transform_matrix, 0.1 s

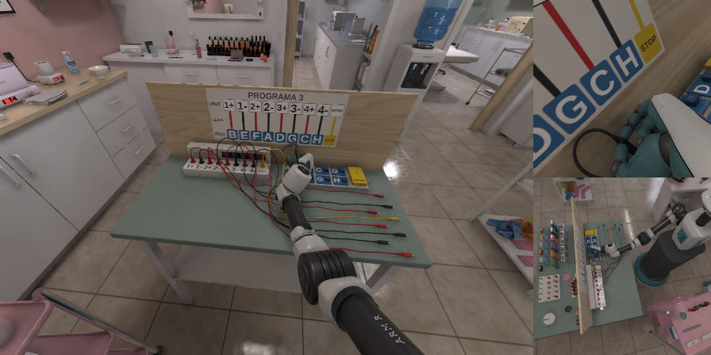R 818 -199 66, 85 30 -42, 33 -94 0, 0, tips 17 37 105, 18 57 108, 7 46 62, -10 43 55, -23 42 50. Base. Head -6 35. Camera 143 -11 567, 74 -8 -67, -10 -99 1
matrix: 0.397 0.335 0.855 0.818 0.141 -0.942 0.303 -0.199 0.907 0.000 -0.421 0.066; gripper: 0.000; thumb: 0.017 0.037 0.105; index: 0.018 0.057 0.108; middle: 0.007 0.046 0.062; ring: -0.010 0.043 0.055; little: -0.023 0.042 0.050
base: 0.000 0.000 0.000
head: -0.101 0.603

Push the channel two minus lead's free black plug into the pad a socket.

matrix: 0.397 0.334 0.855 0.818 0.141 -0.942 0.303 -0.199 0.907 0.000 -0.421 0.066; thumb: 0.020 0.050 0.098; index: 0.021 0.043 0.100; middle: 0.007 0.046 0.063; ring: -0.010 0.043 0.056; little: -0.022 0.042 0.050
